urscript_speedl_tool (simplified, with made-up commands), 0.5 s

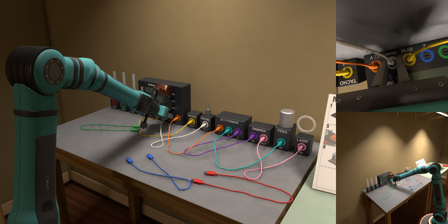R -15 519 1388, 51 54 67, -80 0 60, 22. Camera 561, -1 34 94, 100 3 0

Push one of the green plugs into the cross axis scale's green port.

speedl(in_tool([0.002, 0.000, -0.007, 0.00, 0.00, 0.00]), a=5)
rq_move(205)
